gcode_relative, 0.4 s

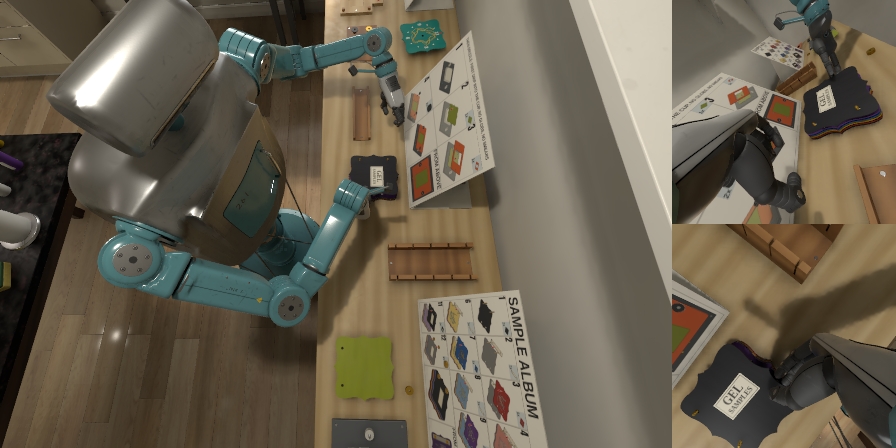R 383 152 876, -13 81 -57, 18 -55 -82, 14, tips 15 33 125, 21 62 126, 4 61 126. L 392 404 911, 13 -12 -98, -72 68 -17, 28, tips 16 -15 111, 17 -71 108, 6 -43 74. Base. Camera 472 -216 1718, -16 28 -95, 94 32 -6

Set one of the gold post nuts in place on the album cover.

T1 G91 G1 X7.7 Y-26.6 Z24.9 A1.6 B1.1 C0.1 S13.0
T1 M100 (index) 0.0 -1.6 0.6
T2 G91 G1 X0.0 Y0.0 Z0.0 A0.0 B0.0 C0.0 S15.8
T2 M100 (thumb) 0.3 -6.0 -0.5
T2 M100 (index) 0.6 4.5 -1.3
T2 M100 (middle) 0.0 0.0 -2.1
